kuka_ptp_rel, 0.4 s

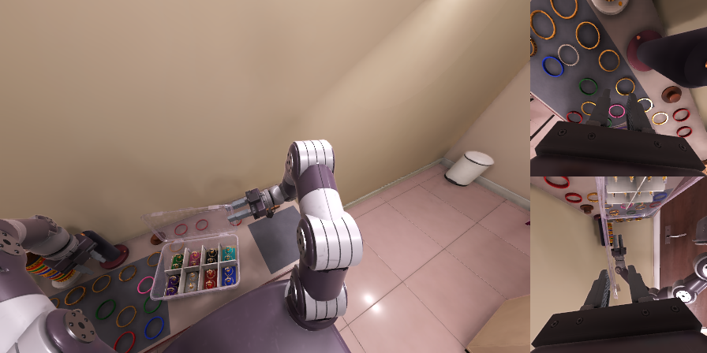R joints 21 15 43 102 -105 -84 15, 391 -84 1087, 14 97 -18, -99 13 -8, 33. L joints 26 31 19 83 0 48 -161, 464 382 989, -1 0 -100, 71 -71 0, 30. Torso joints 738. Base. Camera 16 -36 1617, 64 -32 -70, -44 -90 0

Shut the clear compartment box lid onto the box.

R: PTP_REL {A1 -1.16, A2 -6.00, A3 8.17, A4 4.36, A5 -2.64, A6 1.20, A7 -30.78}
